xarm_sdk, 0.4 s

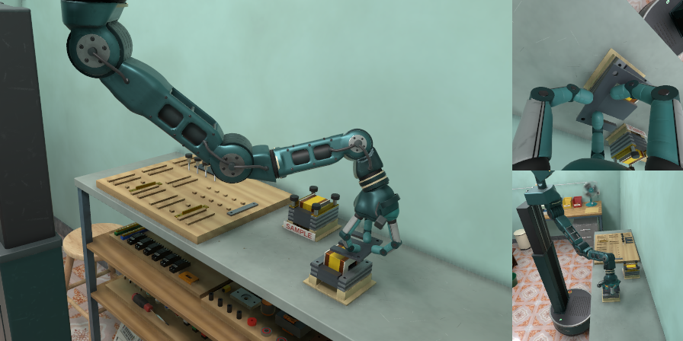R 507 -383 114, -1 4 -100, -21 98 4, 34, tips 0 -17 135, 25 15 137, -26 15 137. Base. Camera -315 -943 665, 61 71 -36, 77 -64 5
arm.set_servo_cartesian([507.5, -382.6, 113.5, 177.7, 0.0, -167.8])
arm.set_gripper_position(195)
arm.move_thumb(0.0, -16.8, 134.8)
arm.move_index(25.4, 14.7, 136.5)
arm.move_middle(-25.8, 14.9, 136.5)
base.move(0.0, 0.0, 0.0)

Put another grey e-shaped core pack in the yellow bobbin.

arm.set_servo_cartesian([507.1, -431.2, 113.1, 177.8, -0.1, -173.4])
arm.set_gripper_position(110)
arm.move_thumb(0.0, -6.8, 128.8)
arm.move_index(1.4, 2.7, 118.5)
arm.move_middle(-1.8, 2.9, 118.6)
